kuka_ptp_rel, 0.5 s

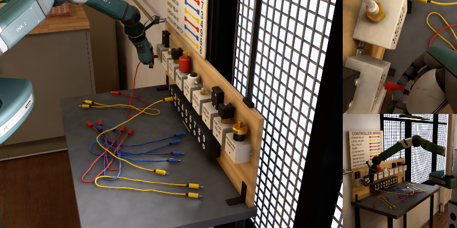R joints -61 58 64 36 150, 418 657 154, 12 83 -54, 14 -55 -82, 1, tips 18 35 106, 19 56 107, 7 45 63. Torso joints 732. Base. Camera 721 -909 808, -12 86 -50, 99 14 0

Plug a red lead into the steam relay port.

PTP_REL {A1 0.38, A2 0.89, A3 -1.70, A4 0.81, A5 -0.35}
GRIP(0.0)
SET_thumb({thumb_x -1.6, thumb_y 1.4, thumb_z -0.4})
SET_base({forward 0.0, left 0.0, turn_left 0.05})
